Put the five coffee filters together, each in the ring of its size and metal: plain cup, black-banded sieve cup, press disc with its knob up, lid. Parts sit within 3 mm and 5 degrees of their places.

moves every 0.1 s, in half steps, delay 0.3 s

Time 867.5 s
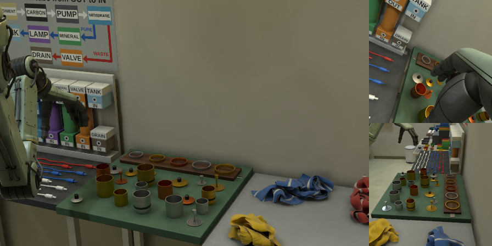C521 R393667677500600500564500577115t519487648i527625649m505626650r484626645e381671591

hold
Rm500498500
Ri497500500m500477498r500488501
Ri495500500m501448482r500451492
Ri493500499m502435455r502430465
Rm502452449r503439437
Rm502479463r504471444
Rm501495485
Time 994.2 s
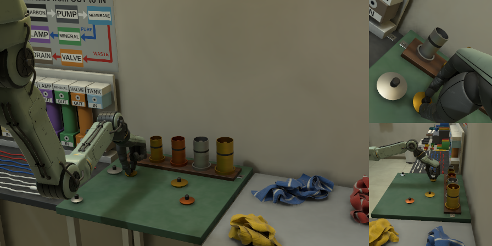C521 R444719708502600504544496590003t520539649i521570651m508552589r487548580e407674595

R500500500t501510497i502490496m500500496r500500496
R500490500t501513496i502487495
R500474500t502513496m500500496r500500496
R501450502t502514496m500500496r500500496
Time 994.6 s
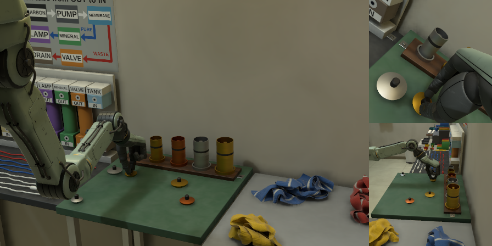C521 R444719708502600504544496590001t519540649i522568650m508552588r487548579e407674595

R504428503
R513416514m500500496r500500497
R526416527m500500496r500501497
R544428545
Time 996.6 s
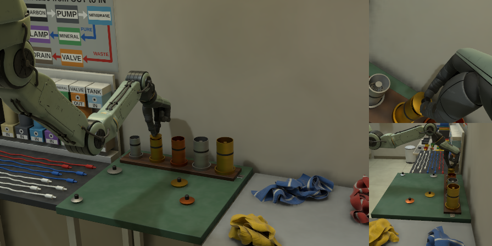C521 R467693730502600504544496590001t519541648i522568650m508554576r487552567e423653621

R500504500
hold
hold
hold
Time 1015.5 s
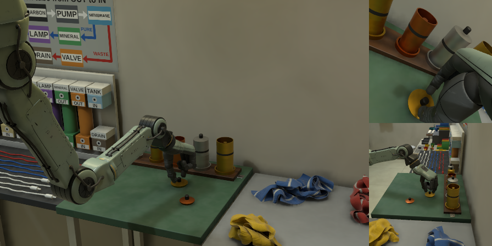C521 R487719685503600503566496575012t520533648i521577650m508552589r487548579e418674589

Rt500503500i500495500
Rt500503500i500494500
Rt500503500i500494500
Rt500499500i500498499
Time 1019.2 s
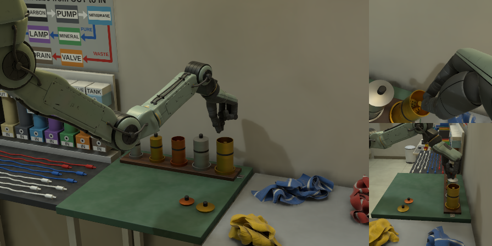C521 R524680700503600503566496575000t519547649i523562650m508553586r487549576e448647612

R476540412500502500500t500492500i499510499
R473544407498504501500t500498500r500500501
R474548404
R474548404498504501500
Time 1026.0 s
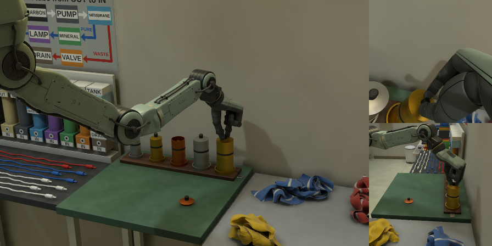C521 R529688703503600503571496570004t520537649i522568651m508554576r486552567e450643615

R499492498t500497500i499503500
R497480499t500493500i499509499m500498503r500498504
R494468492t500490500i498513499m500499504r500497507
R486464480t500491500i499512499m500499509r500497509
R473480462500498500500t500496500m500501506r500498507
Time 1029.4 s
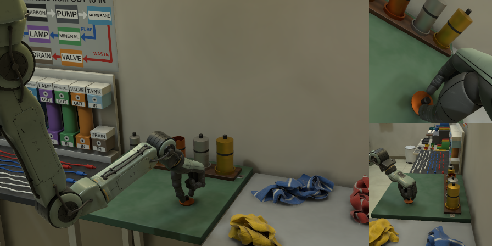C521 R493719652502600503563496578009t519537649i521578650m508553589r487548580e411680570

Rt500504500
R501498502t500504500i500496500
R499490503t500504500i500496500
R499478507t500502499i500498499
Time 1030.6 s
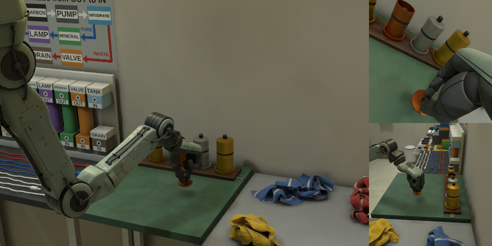C521 R492706669502600503563496578000t520545648i522572650m508553584r487548575e419675584

R491454588m500500496r500501497
R491456588
R491456588m500500497r500501497
R490458587
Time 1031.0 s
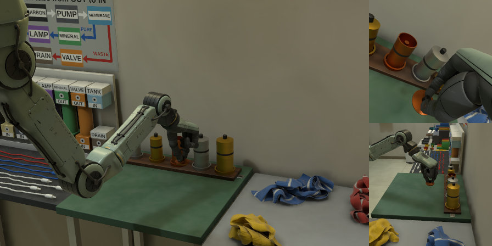C521 R490696689502600503563496578000t519544648i521572650m508553580r487549571e425668598

R492466581
R493478572m500501499r500502499
R494500556
R496516538
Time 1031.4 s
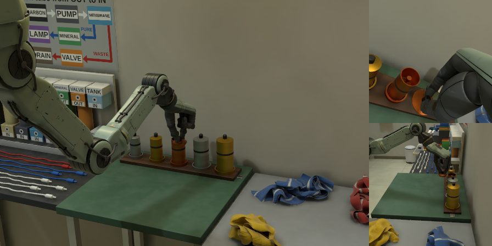C521 R488687709502600503563497578000t519544648i521572650m508553577r487550568e429657613

R500522518
R501518506
R500512500
hold
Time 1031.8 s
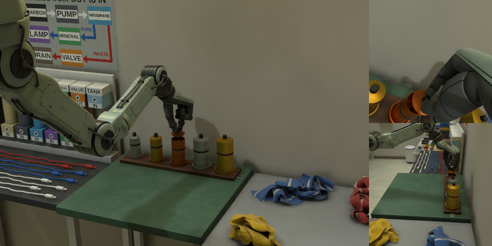C521 R487688720502600503563497578000t519544648i521572650m509554576r486552567e429652619

hold
hold
R500502500
R499504498
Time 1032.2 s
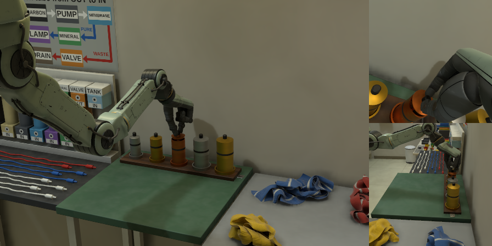C521 R487690721502600503563496578000t519544648i521572650m509554576r486552567e429653619

R499506498
R500508500
R500510500
R500508500
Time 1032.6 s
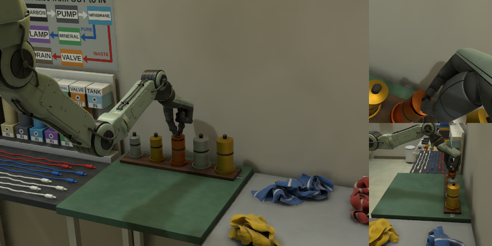C521 R487691720502600503563496578000t519544648i521572650m509554576r486552567e429653619

hold
hold
hold
R500500500t501506498i501494498
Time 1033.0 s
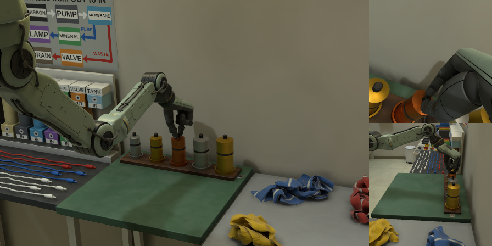C521 R487692721502600503563496578000t519544648i521572650m509554576r486552567e429653619

R500502500t500499500i500499500
Ri500501500
hold
Rt500499500i500501500
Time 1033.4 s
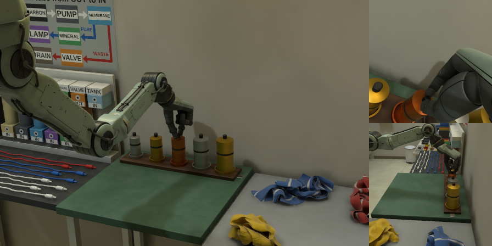C521 R487692721503600503563496578001t519543649i521572650m509554576r486552567e429653619

R500500500i500501500
R500492500t500495500i499505500m500500501r500500501
R498482496t501489500i499509500m500501504r500498505
R491470486t500487500i498511500m500498508r500499506
R485464474t500490500i499508500m500499505r500499506
R473464453i500503500m499499508r500499506
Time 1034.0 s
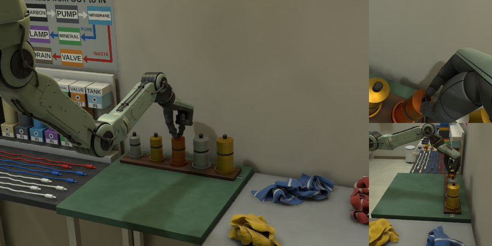C521 R487691721503600503563496578006t519540649i521576650m509554576r486552568e429653619

R463472436m499500506r500498505
R459478433m500500506r500498504
R463480436r500499503
R470484448m500500502
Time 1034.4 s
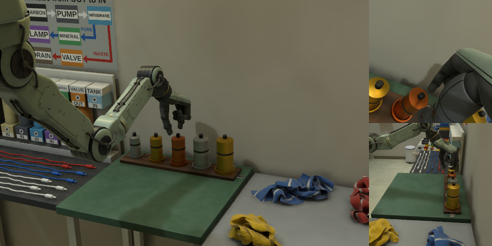C521 R482684713503600504563495577021t519528649i520585650m508553585r487550576e425660612

R477490460
R484494472
R492496484
R497498493
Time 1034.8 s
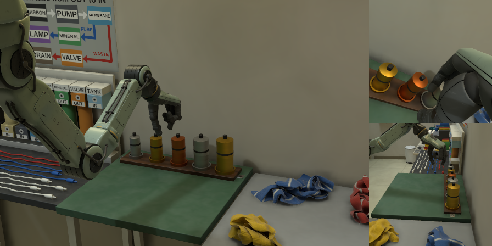C521 R475680700503600504563495577022t519528649i520585650m508552589r487548580e421666605

hold
hold
hold
hold
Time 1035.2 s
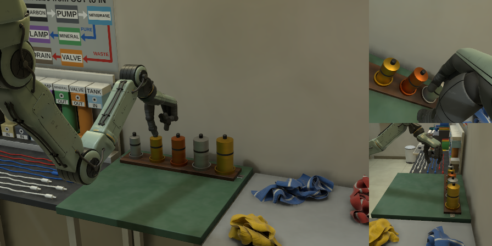C521 R473679697503600503563496578022t519528649i520585650m508552590r487548580e420667604

hold
hold
hold
hold
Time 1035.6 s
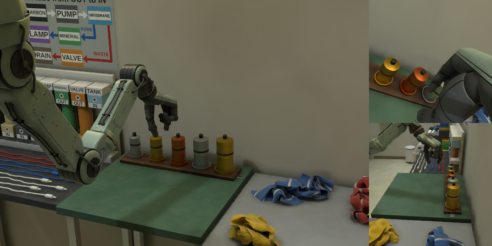C521 R473679697502600503563496578022t519528649i520585650m508552590r487548580e420667604

hold
hold
hold
hold
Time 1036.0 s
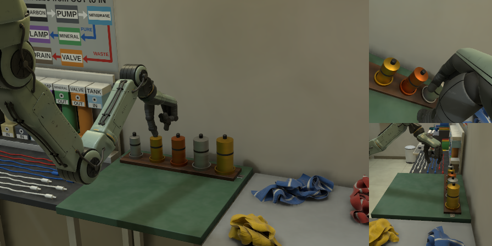C521 R473679697502600503563496578022t519528649i520585650m508552590r487548580e420667604

done
